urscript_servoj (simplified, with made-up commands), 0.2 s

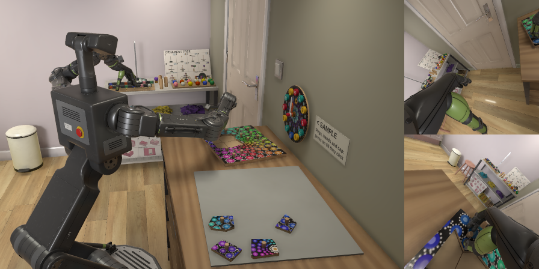R joints 74 32 -67 62 98 -70 -46, 604 -158 34, -1 0 -100, 36 93 -1, 25, tips 15 27 124, 23 67 125, 6 66 125, -10 40 65, -21 39 59. L joints 88 67 -52 125 79 -99 53, 413 270 234, 0 0 -100, -100 0 0, 96, tips 15 12 123, 21 -106 124, 4 -106 125, -13 -107 122, -28 -104 102. Torso joints 365. Base. Camera -719 -1185 748, 70 59 -40, 64 -77 0
right: servoj([1.3003, 0.5595, -1.1730, 1.0776, 1.7047, -1.2206, -0.8047])
right: rq_move(189)
right: set_thumb([0.015, 0.027, 0.124])
right: set_index([0.023, 0.067, 0.125])
right: set_middle([0.006, 0.066, 0.125])
right: set_ring([-0.010, 0.040, 0.065])
right: set_little([-0.021, 0.039, 0.059])
left: servoj([1.5433, 1.1632, -0.9149, 2.1885, 1.3801, -1.7331, 0.9252])
left: rq_move(0)
left: set_thumb([0.015, 0.012, 0.123])
left: set_index([0.021, -0.106, 0.124])
left: set_middle([0.004, -0.106, 0.125])
left: set_ring([-0.013, -0.107, 0.122])
left: set_little([-0.028, -0.104, 0.102])
set_torso([0.365])
set_base([0.000, 0.000, 0.0000])

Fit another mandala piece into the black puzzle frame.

right: servoj([1.3159, 0.5648, -1.1668, 1.0862, 1.7064, -1.2383, -0.7929])
right: set_middle([0.006, 0.067, 0.125])
right: set_ring([-0.010, 0.040, 0.066])
right: set_little([-0.021, 0.039, 0.060])
set_base([0.000, 0.000, -0.0003])
